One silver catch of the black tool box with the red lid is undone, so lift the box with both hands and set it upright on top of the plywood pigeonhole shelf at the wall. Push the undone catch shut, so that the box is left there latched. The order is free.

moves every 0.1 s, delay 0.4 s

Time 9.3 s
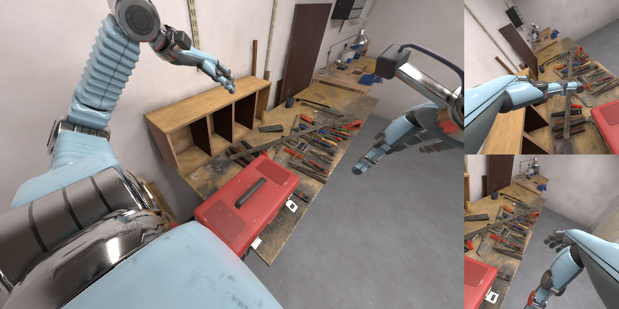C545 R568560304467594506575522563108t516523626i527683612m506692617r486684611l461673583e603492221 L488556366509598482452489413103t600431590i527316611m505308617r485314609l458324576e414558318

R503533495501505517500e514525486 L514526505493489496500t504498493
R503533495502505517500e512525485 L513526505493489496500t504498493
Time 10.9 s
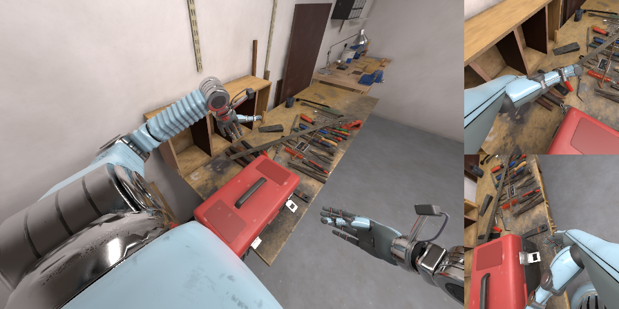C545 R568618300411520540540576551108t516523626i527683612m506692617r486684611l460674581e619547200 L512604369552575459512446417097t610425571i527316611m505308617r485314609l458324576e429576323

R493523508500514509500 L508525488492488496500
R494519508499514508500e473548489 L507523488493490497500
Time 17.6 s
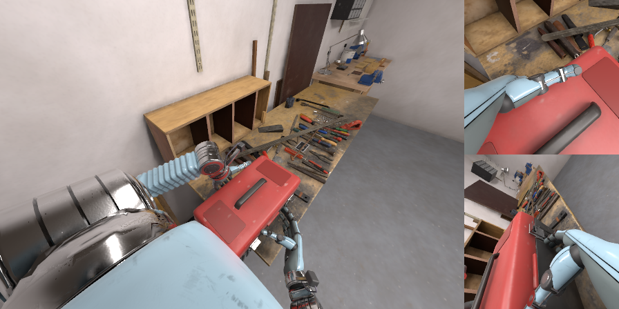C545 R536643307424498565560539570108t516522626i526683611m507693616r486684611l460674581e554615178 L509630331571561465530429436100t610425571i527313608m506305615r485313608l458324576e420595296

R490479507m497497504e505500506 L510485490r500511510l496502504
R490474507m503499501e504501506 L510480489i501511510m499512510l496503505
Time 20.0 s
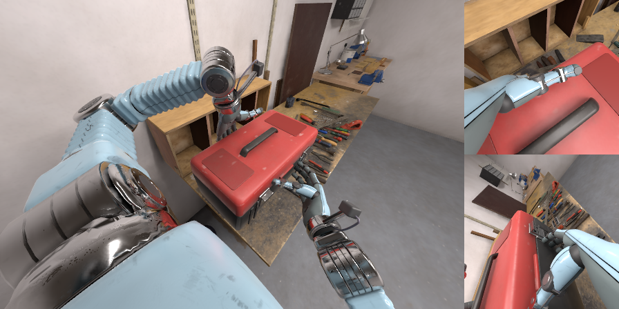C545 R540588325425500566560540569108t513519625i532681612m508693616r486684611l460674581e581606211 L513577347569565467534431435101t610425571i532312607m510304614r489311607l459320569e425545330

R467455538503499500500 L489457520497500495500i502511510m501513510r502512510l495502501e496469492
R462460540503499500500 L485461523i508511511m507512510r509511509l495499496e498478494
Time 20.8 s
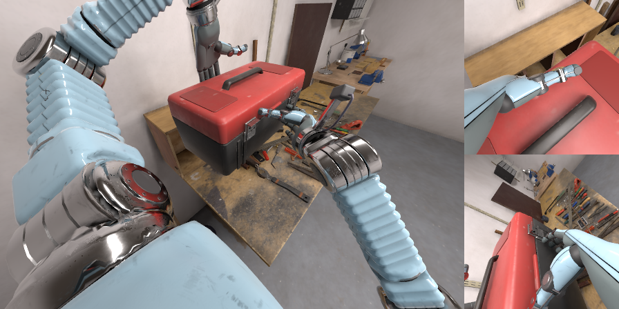C545 R525553352421499562556539573108t513519625i533681612m509693617r486684611l460674581e575586254 L497543373570564468535431437101t610425571i527311607m506304614r485312608l452325578e423522325

R445495538501496501500i503501500m500493507e472449533 L471495523499498494500i492511510m490512510r491512510l491499496
R446498535500496501500i509501498m507494507e466452529 L472498521499499494500i490511510m490513510r491512510l491499496
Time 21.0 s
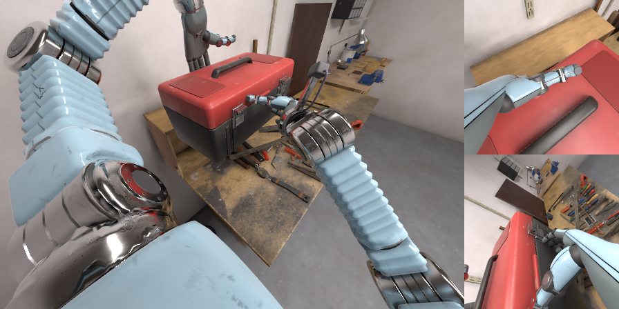C545 R517550360420499560555539574108t512520625i528682612m507694615r486684611l460674581e574576262 L488540380571564470537431438101t610425571i532311607m511304614r490312607l458323575e422521324

R451503529e462460524 L476504516499499495500i491511510m491513510r492512510l491499496
R456508524500499500500e460469519 L482509512499499495500i497511510m495513510r496512510l493499496
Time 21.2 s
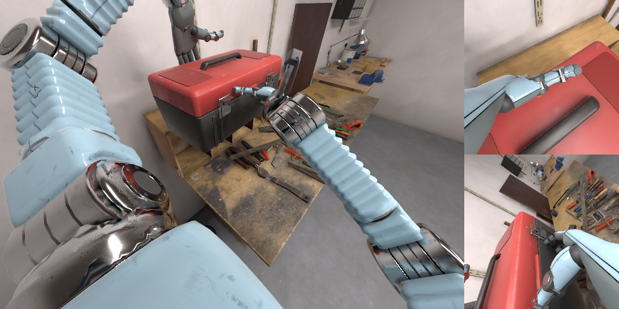C545 R508548368419499558553539575108t512520625i522682613m500694614r486684611l460674581e571566268 L479538388571564472539431440101t610425571i532311607m511304614r490312607l462321572e422520324

R464513518501499500500e463480514 L490513506498500495500i504511511m502512510r503511510l496499496
R472515513e467492509 L497515501498500495500i509511511m509512510r510511510l502500500
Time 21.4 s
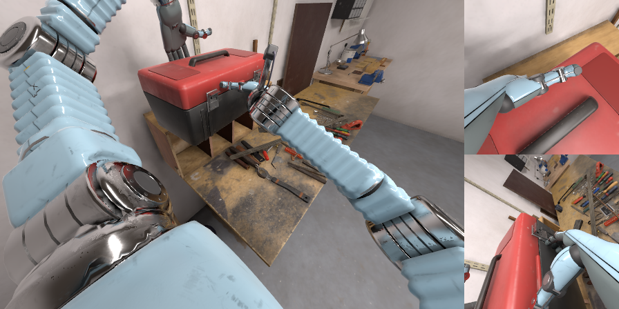C545 R499549376417498555550539577108t512519625i522682613m499693615r486684611l460674581e567556273 L470539394572564474540430441102t610425571i526310606m505303614r484311607l456321570e422520324

R478514507501500500500e473502505 L504514497m510512510r511511510l508499500
R482511503e478507503 L508511494i508511511m510513510r510511510l511501505
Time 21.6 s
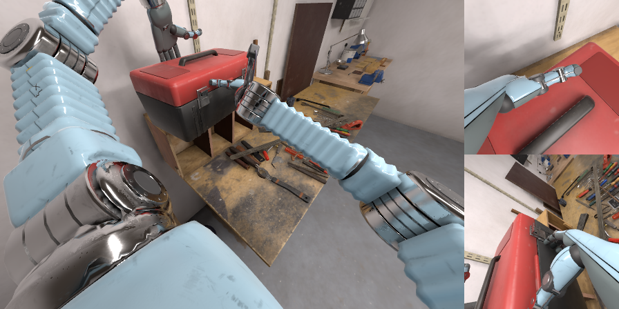C545 R491551382416498554549539578108t513519624i528681613m504693616r486684611l460674581e561550276 L462541400573564476542431441103t610425571i520309605m499303613r478311607l451321568e422521324

R484507500e482507502 L511507492i508512511m508513510r508512510l513504509
R486504499e484505502 L512505490i505511511m504513510r505512510l509504510
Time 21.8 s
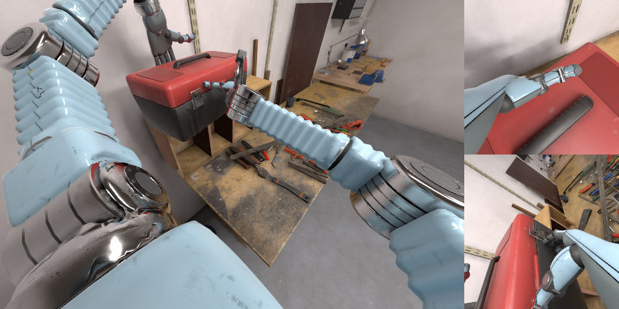C545 R487555385415498553548539579108t513519625i529681613m504693616r486684611l460674581e558549278 L457545403573564477542431441103t610425571i522309605m501302613r480311606l448320566e422523324

R486502499e485504502 L513502491m499512510r499512510l503506510
R485502499 L513502491m492512510r492512511l496506511
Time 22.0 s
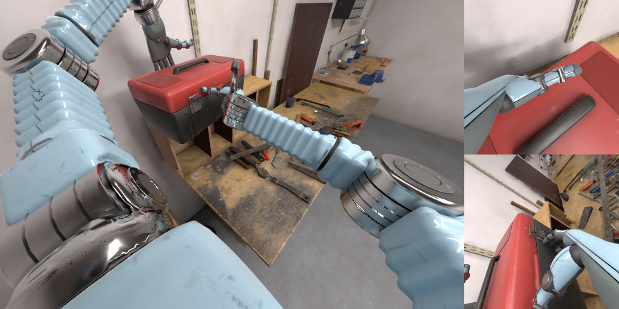C545 R486560387415499553548539579108t513520625i529682612m504693616r486684611l460674581e555551278 L456550404573564477543431442103t610425571i528309605m507302613r486310606l454320567e421525323

R484501502501496502500 L508503496m490512510r491512510l493501501
R483499506502492503500 L501503503i502510509m490512509r491512510l492498496
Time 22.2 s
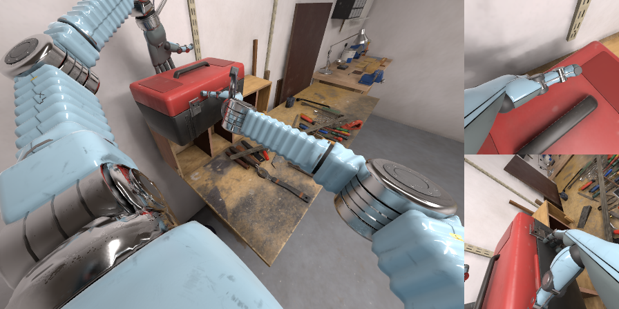C545 R485562387415499553549539578108t513520625i529682612m504694616r486684611l460674581e555553277 L455552404573564478543431442103t610425571i533310606m512302613r491310606l463322573e420526323

R483499509503490503500i496501500m500498502 L495503509i504510509m490511508r492512509l493498496
R485500509503488504500i497500501m498495504 L490502511i504510509m492510507r493511509l494498496
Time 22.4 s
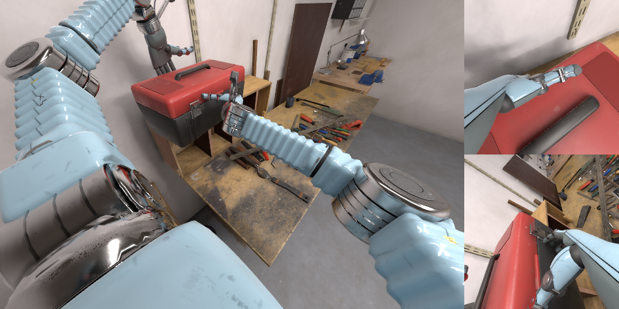C545 R486564387415498553548539579108t514520625i530681612m505693616r486684611l460674581e555555277 L455553404573565477543431441102t610425571i533311607m512304614r490311607l465324578e420526324

R486501508503486505500m497491507 L490502511i504509508m497507505r498506505l499498495
R488502508503485506500i499499501m495488510 L491501511i503508507m503503501r504499500l502497495
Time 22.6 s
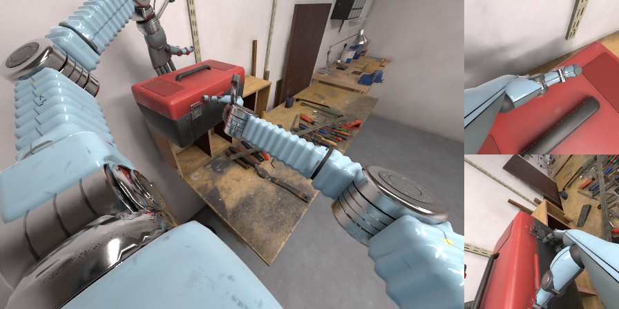C545 R485565388414497550545539580108t515521625i530683612m506694615r486684611l460674581e554555278 L454553405573565478543432440101t610425571i532311608m507305616r486313609l460326581e420526325

R489500505502488505500i498497502m493488510 L496501508i503507506m510497496r509491493l502497495
Ri498497502m491488510 Li503507505m510494493r509489491l501497495
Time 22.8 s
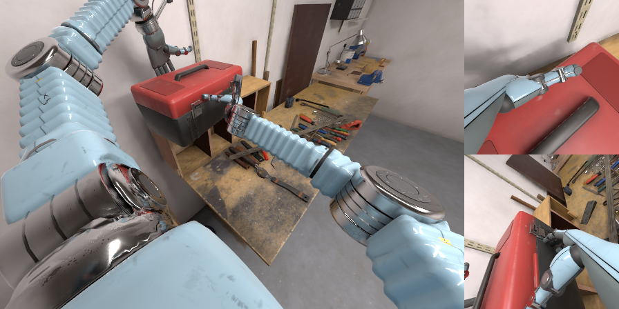C545 R484564390411495545540538583108t517522626i528683611m508697613r486684611l460674581e553555278 L451553408573564477542431441097t610425571i533315611m501310619r481318613l455325578e422526327

R488499498i500499501m490487510 L502501500m510491491r503495495
Ri501501500 Lm501496497r499500499
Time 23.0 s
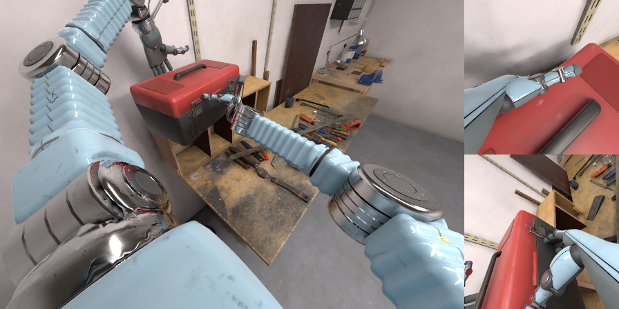C545 R483565391408492539533537587108t516522626i527684611m508698611r486684611l460674581e552554279 L448553410574563477542430442094t610425571i534317614m499313621r479322616l454324577e425527330

R491500497i503502499m494488510 L505500499m497500502l500499498
Ri501501499m498489509 Lr498501501
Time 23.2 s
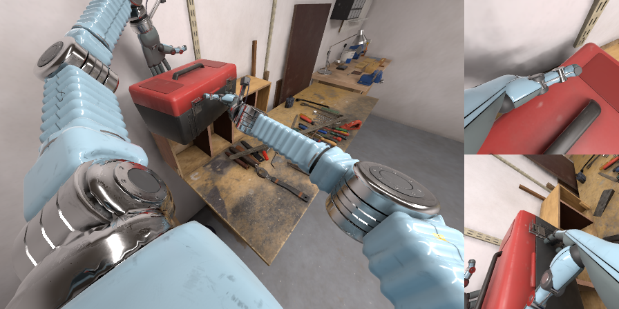C545 R483565392407490535529536589108t516522626i526682612m507697612r486684611l460674581e551553279 L447553412575562477541429443095t610425571i534317614m505311619r485316612l456322573e427527330

Rm502489509 Lm497502502
R500499500500500500500m505490509 L500500500500500500500
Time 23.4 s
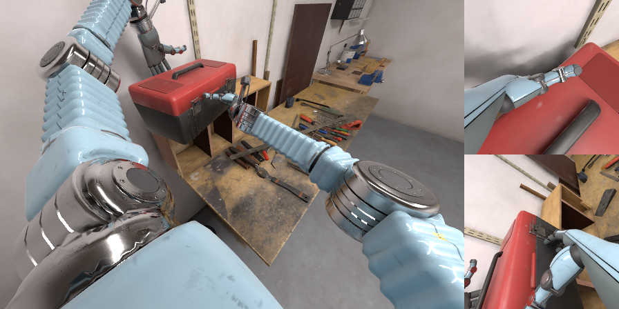C545 R483565393407490535529536589108t516522626i526682613m503696612r486684611l460674581e551553279 L447553412575562477541429443097t610425571i535317613m511306613r487313608l456322573e427527330

R501499500m507490509 L501500500
Rm508491508 Ll500500501
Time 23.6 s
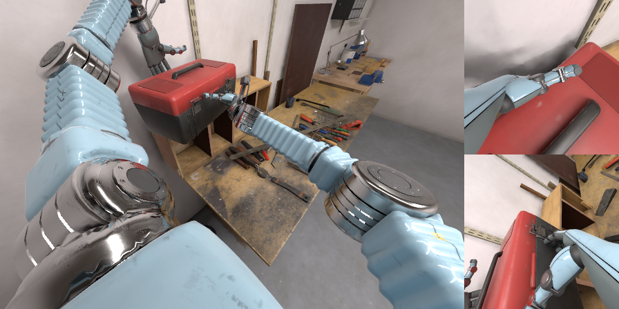C545 R483565393407490535529536589108t516522626i528683612m502695613r486684611l460674581e551553279 L447553412575563477542429443097t610425571i535316613m508306615r486314609l456322572e427527330

R499497498m508494505
Rm506497503 Ll500501501
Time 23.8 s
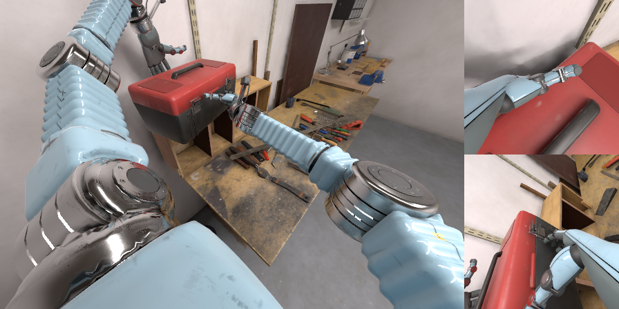C545 R483565393407491535530536589108t516522626i527683612m503694614r486684611l460674581e551554279 L447553412575563478542430443097t610425571i535317613m506308616r485314610l456321571e427527330

R498497498m502500500 L502498499l501501502
R501497497502496502500m496503498 L498498501l501502504
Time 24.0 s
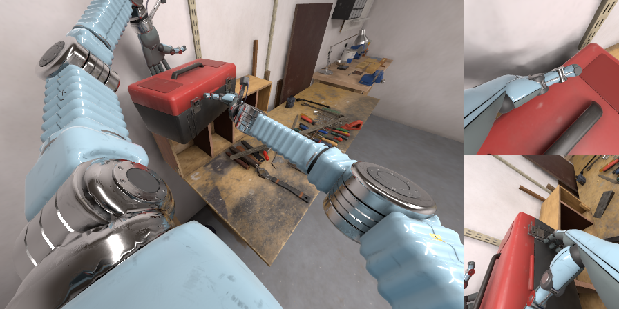C545 R484565393407492537532536588108t516522626i527683612m506690618r486684611l460674581e551554278 L446553412574564478544430443095t610425571i536319615m506308616r485314610l456321571e427527330

R507498495502493505500m492504496 L494495501501502498500
R516500489503488508500m490504495 L493489498504501496500
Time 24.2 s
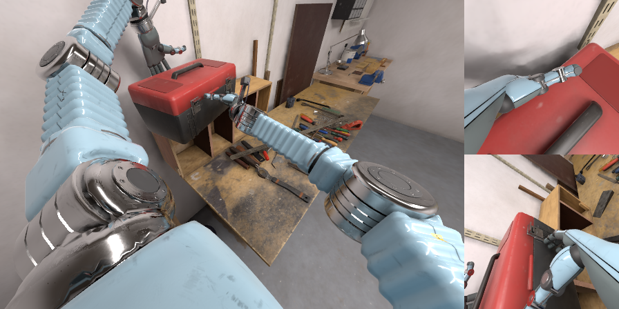C545 R484565393407491536531536588108t516522626i527683612m510689620r486684611l460674581e552553278 L446553412574564478544430443095t610425571i536319615m506308616r485314610l456322572e427527330

R521501482503486510500m492502497 L493482495507500494500
R517501476502487509500m500499500 L493476491509500494500e478497483
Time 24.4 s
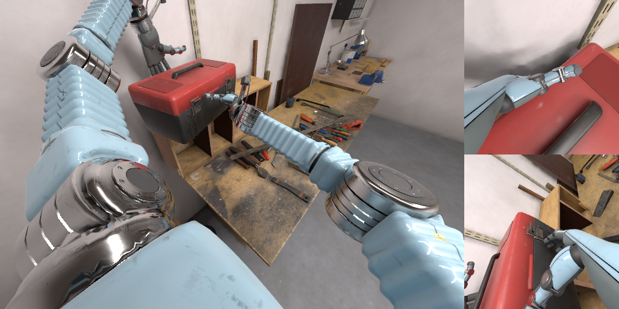C545 R484565393407491536530536588108t516522626i527683612m510691618r486684611l460674581e553553278 L446553412574563478543430443095t610425571i536320615m506308616r485314610l457322573e428527331

R509501473502489508500m505498502 L495472490510500493500e479502484
R500502468502491507500m505498503e525510487 L494469489510500492500e481505485
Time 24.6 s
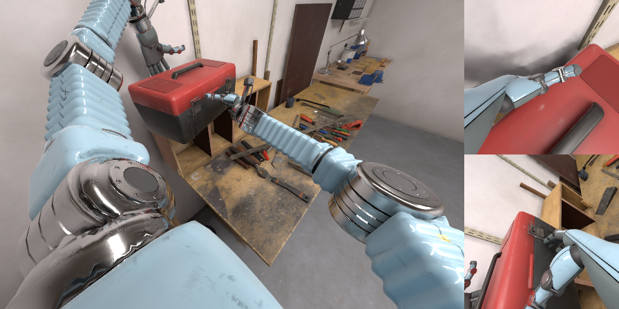C545 R485565391405486530523536590108t516522626i527683612m505693616r486684611l460674581e557554277 L444552413575562478541430442094t610425571i537323618m506308616r485314610l457324576e427526329

R492502461501492506500m503499502 L494465488511500492500e484510489
R486502456501494504500 L495462487510500492500e490510492
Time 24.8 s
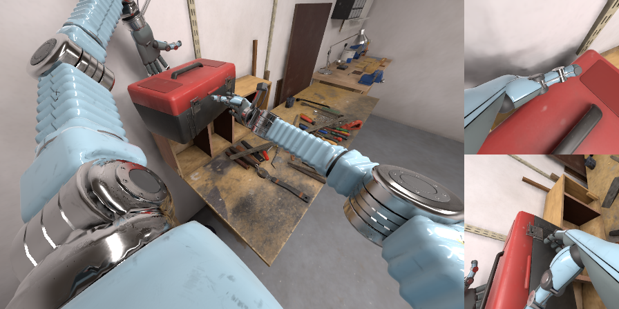C545 R490565387404478519511536593108t516522626i527683612m500695614r486684611l460674581e564554275 L443548412578560482538432438093t610425571i537324619m506308616r485314610l457324576e422525325

R481501452501495503500 L499461485509500493500
R478500451 L506463483507500494500
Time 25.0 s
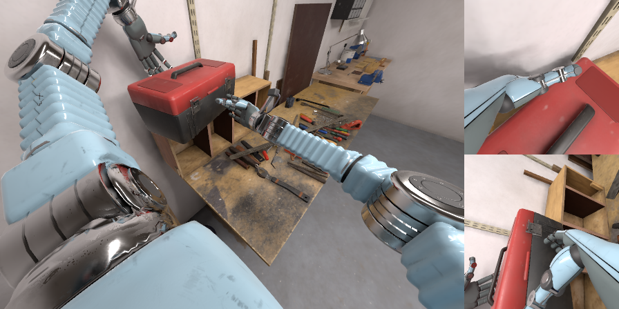C545 R491565380405473512502535594108t516522626i527683612m504693615r486684611l460674581e569557273 L442541410581557487535435433093t610425571i537324619m506308616r485314610l457324576e417526322

R475500452501498501500 L515467480505500496500
R473499454 L523474477503500497500
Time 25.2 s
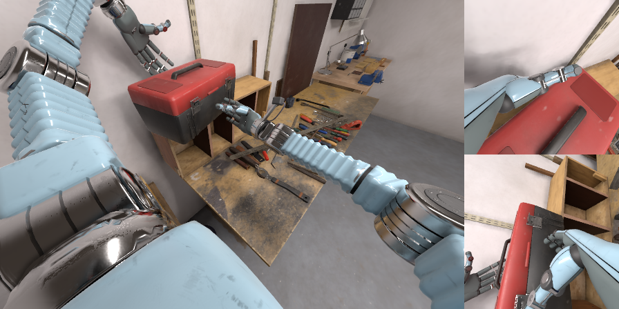C545 R489566371405469507495534594108t516522626i527683612m505693617r486684611l460674581e575563268 L441534408584553491531439427093t610425571i537324619m506308616r485314610l457324576e415529320

R473499457 L530482475
R474499466 L534489474
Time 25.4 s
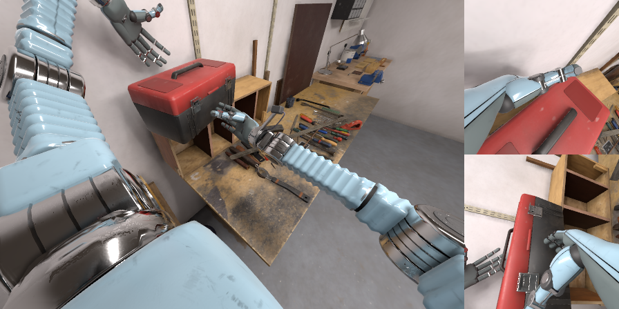C545 R484566360406467504492534594108t516522626i527683612m506693617r486684611l460674581e576573263 L441525405587550495529443423093t610425571i537324619m506308616r485314610l457324576e414530320

R475499477 L536494473
R477499489e483508501 L535497473
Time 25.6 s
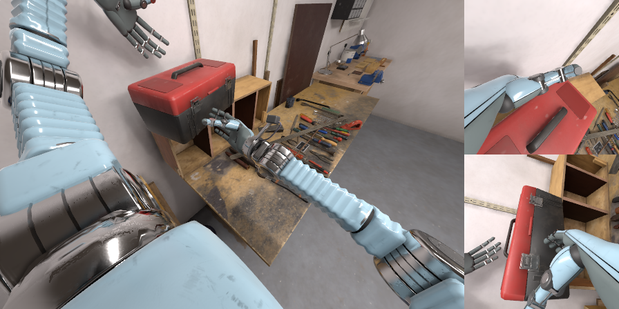C545 R479566350406467503491533594108t516522626i527683612m506693617r486684611l460674581e574583257 L445518401588548497528445421093t610425571i537324619m506308616r485314610l457324576e414531320

R478499500500500500500e486497509 L534499475
R477500507e486492514 L532499478
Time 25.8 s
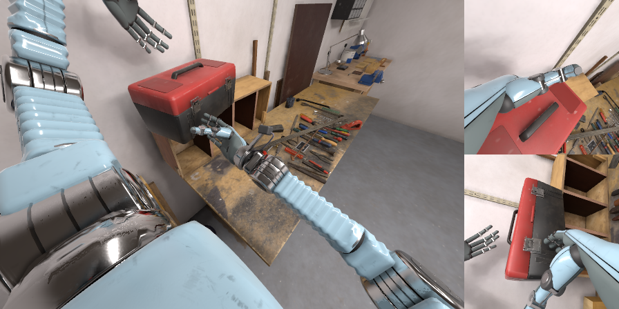C545 R473566341406467503491533594108t516522626i527683612m506693617r486684611l460674581e569591253 L452515395588547498528445421093t610425571i537324619m506308616r485314610l457324576e414532320

R474499510m500499500e484489518 L527500482
R471499512e483486519 L521501485
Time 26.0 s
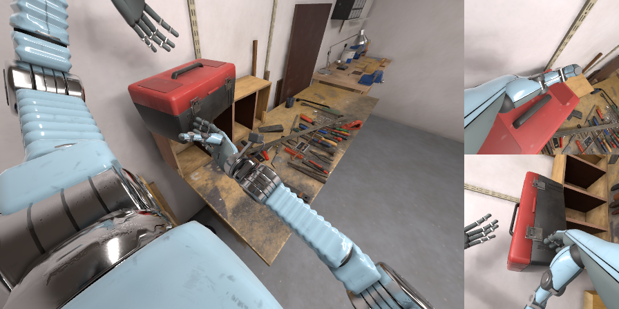C545 R468565337406466503491533594108t516522626i527683612m506693617r486684611l460674581e565593253 L460514390588547498528445421093t610425571i537324619m506308616r485314610l457324576e414533320

R471499513e482484519 L517500488
R473499512m501500501e482485517 L514499490
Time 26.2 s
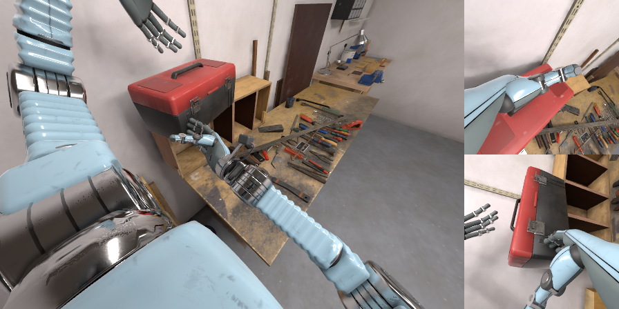C545 R463566338406467504492533594108t516522626i527683612m505693617r486684611l460674581e562592256 L467513384588547498528445421093t610425571i537324619m506308616r485314610l457324576e414534320

R477499510e482489513 L511500492500501500500
R482499508 L507500495
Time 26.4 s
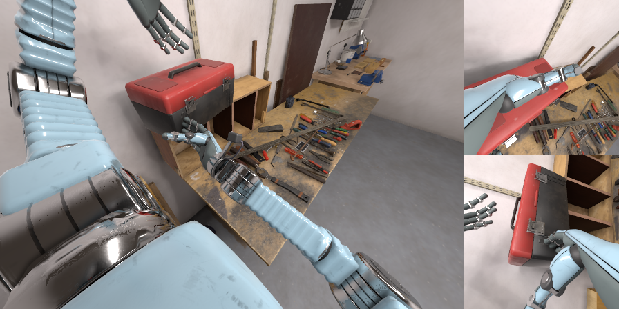C545 R457565340406467504492533594108t516522626i527683612m505692616r486684611l460674581e558589260 L473513381588547498528445421093t610425571i537324619m506308616r485314610l457324576e414533321

R487500506m501501501 L504500497
R492500503 L503500498
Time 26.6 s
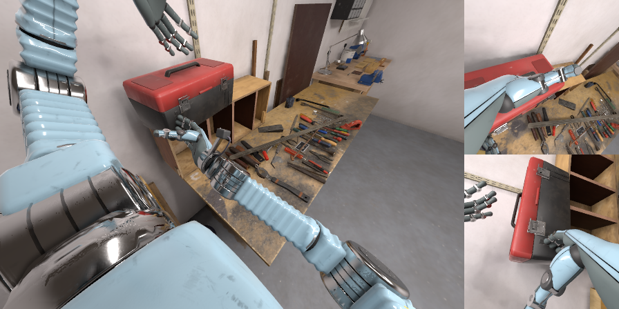C545 R451565343406467504492533594108t516522626i527683612m506692616r486684611l460674581e554586263 L477513378588547498527445421093t610425571i537324619m506308616r485314610l457324576e414532320

Rm501501500
Rm500500499
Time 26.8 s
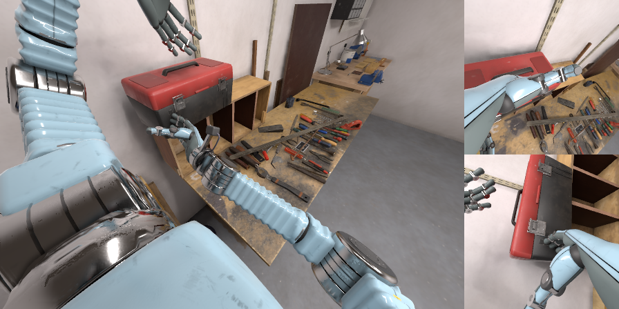C545 R447565345406467503492533594108t516522626i527683612m506692617r486684611l460674581e550585265 L479513377588547497527445421093t610425571i537324619m506308616r485314610l457324576e414532321

R500500500m499499498
Rm498500497
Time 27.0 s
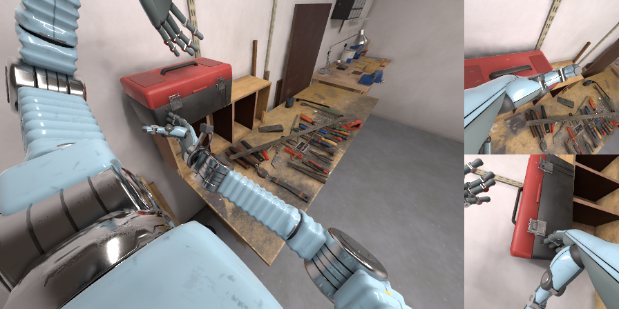C545 R445565346406467503492533594108t516522626i527683612m506692617r486684611l460674581e548585265 L480513376588547497527445421093t610425571i537324619m506308616r485314610l457324576e414532321

Rm499500499
Rm500500501
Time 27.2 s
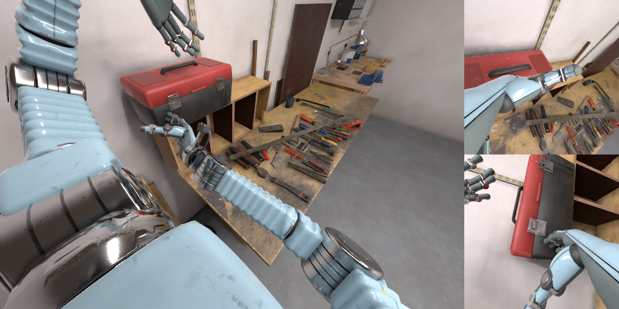C545 R444565346406467503492533594108t516522626i527683612m507693617r486684611l460674581e548585265 L480513376588547497527445421093t610425571i537324619m506308616r485314610l457324576e414532321

R502499500 L501499498
R502499500
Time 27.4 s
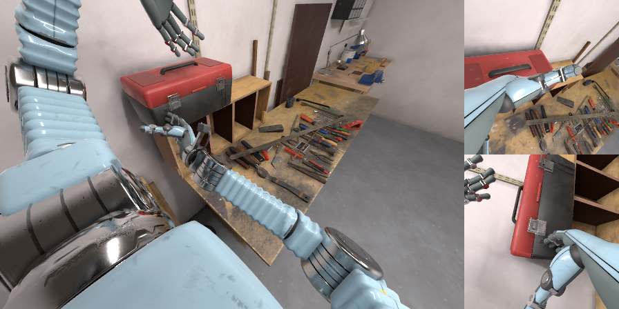C545 R444565346406467503491533594108t516522626i527683612m506692616r486684611l460674581e548585265 L480513376588547497527445421093t610425571i537324619m506308616r485314610l457324576e414532320

hold
R501500499
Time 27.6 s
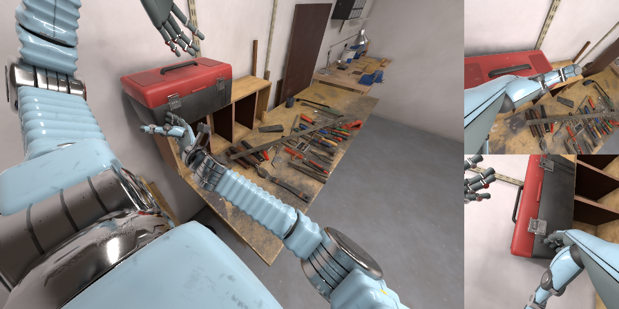C545 R444565346406467503491533594108t516522626i527683612m505693615r486684611l460674581e548585265 L480513376588547497527445421093t610425571i537324619m506308616r485314610l457324576e414532320

hold
R501500498
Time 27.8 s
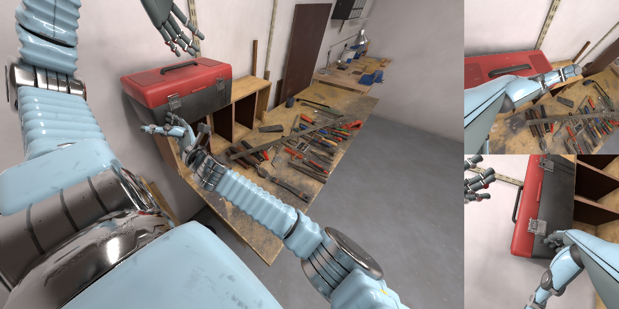C545 R444565346406467503491533594108t516522626i527683612m505693616r486684611l460674581e548585265 L480513376588547497527445421093t610425571i537324619m506308616r485314610l457324576e414532320

R507499494
R514500490
R523500485
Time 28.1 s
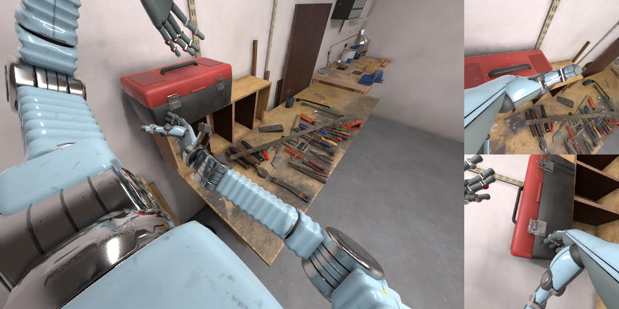C545 R444565346406467503491533594108t516522626i527683612m505692616r486684611l460674581e548585265 L480513376588547497527445421093t610425571i537324619m506308616r485314610l457324576e414532320

R532500481e534503488
R538500479
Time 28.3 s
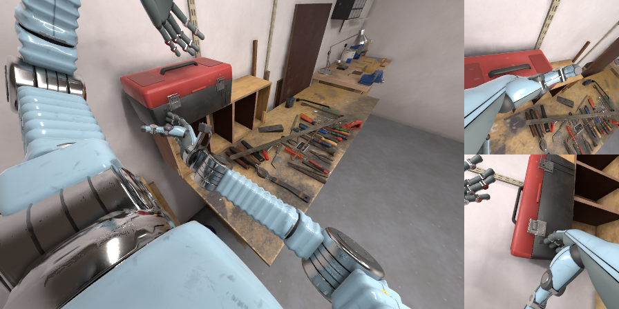C545 R445565345406467503491533594108t516522626i527683612m505692616r486684611l460674581e550585264 L480513376588547497527445421093t610425571i537324619m506308616r485314610l457324576e415532320

R540500478
R537499480e532508477
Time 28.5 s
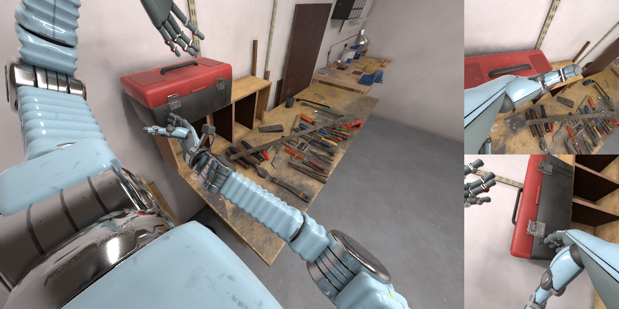C545 R449565343406467503492533594108t516522626i527683612m505692616r486684611l460674581e555587262 L480513376588547497527445421093t610425571i537324619m506308616r485314610l457324576e415532320

R532499483e524510476
R524500488e517509480
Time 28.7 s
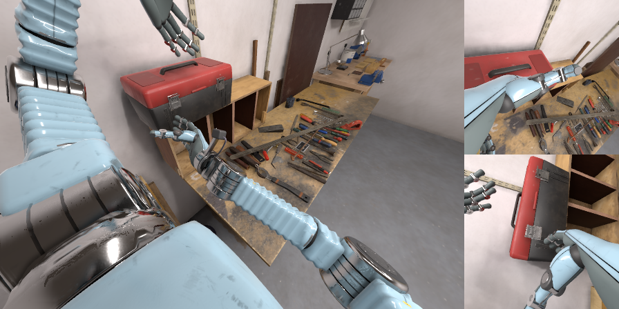C545 R456566339406467504492534594108t516522626i527683612m505692617r486684611l460674581e563587259 L480513376588547497527445421093t610425571i537324619m506308616r485314610l457324576e414532320

R517500492e510506486
R509500496e505504492 L501500500
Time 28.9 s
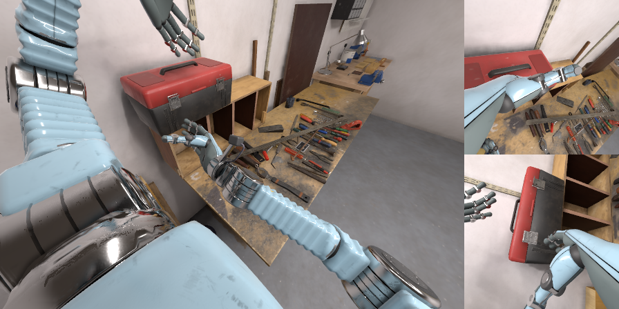C545 R465566334406467504492534594108t516522626i527683612m505692617r486684611l460674581e571589254 L480513376588547497527445421093t610425571i537324619m506308616r485314610l457324576e414532320

hold
hold
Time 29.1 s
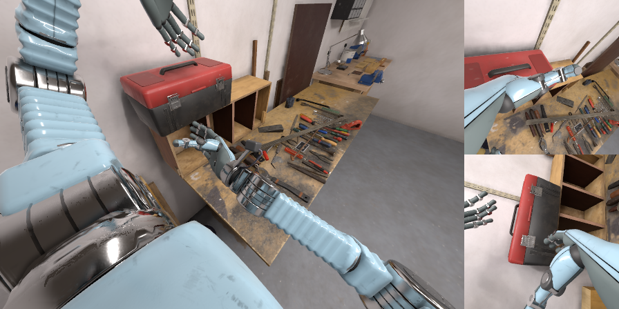C545 R472566331406467504492534594108t516522626i527683612m505692617r486684611l460674581e574591250 L480513376588547497527445421093t610425571i537324619m506308616r485314610l457324576e414532321

hold
L500499499
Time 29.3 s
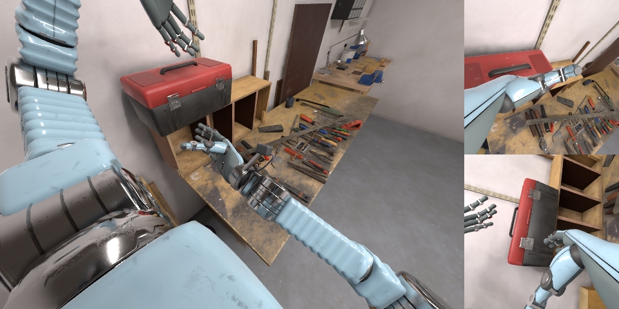C545 R475566330406467503492533594108t516522626i527683612m505692617r486684611l460674581e576592248 L480513376588547497527445421093t610425571i537324619m506308616r485314610l457324576e414532321

hold
R499499499
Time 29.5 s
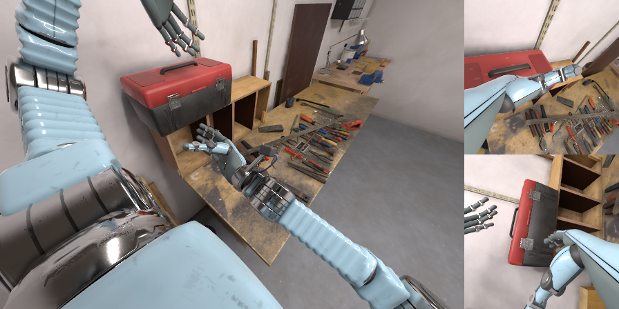C545 R475566330406467503491533594108t516522626i527683612m505692617r486684611l460674581e576592248 L480513376588547497527445421093t610425571i537324619m506308616r485314610l457324576e414532320

hold
hold
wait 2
